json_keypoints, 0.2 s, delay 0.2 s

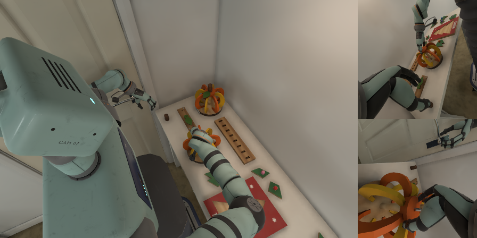R 356 193 135, 48 7 -88, -13 99 1, 34, tips 14 7 104, 13 69 105, 6 38 52. L 174 416 220, 0 0 -100, -87 50 0, 42, tips 12 -12 104, 20 -66 106, 5 -66 106. Base. Camera 132 -233 936, 17 57 -80, 91 -41 -10
{"right": {"points": [299.0, 184.5, 240.4, 359.7, 166.3, 135.0, 352.5, 219.5, 135.3], "thumb": [13.6, 7.4, 104.4], "index": [13.2, 69.5, 105.4], "middle": [5.6, 37.9, 52.3]}, "left": {"points": [174.2, 416.0, 339.8, 147.2, 431.1, 219.9, 200.6, 400.4, 219.8], "thumb": [12.5, -11.9, 104.4], "index": [20.1, -66.0, 105.6], "middle": [5.2, -66.2, 105.7]}, "base": [0.0, 0.0, 0.000]}

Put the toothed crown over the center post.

{"right": {"points": [299.5, 184.7, 240.0, 360.3, 165.4, 134.6, 352.7, 220.9, 134.9], "thumb": [13.6, 6.1, 104.5], "index": [12.9, 71.5, 105.4], "middle": [5.6, 37.4, 53.0]}, "left": {"points": [243.2, 415.7, 278.3, 215.9, 425.5, 158.3, 270.0, 405.4, 158.3], "thumb": [12.5, -14.9, 104.4], "index": [20.1, -64.9, 105.6], "middle": [5.2, -65.1, 105.7]}, "base": [0.1, 0.0, 0.000]}
